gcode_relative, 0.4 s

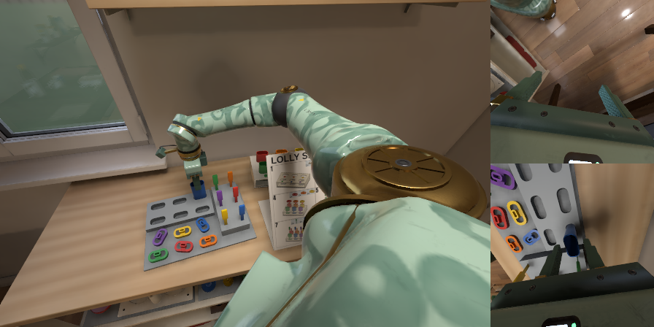R 506 -341 908, 0 1 -100, 80 -60 0, 42. L 323 430 799, 0 0 -100, 0 100 0, 110. Base. Head -54 43. Camera 103 -67 1415, 43 -60 -68, -81 -58 0

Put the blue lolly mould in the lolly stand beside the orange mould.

T1 G91 G1 X0.3 Y0.6 Z-21.6
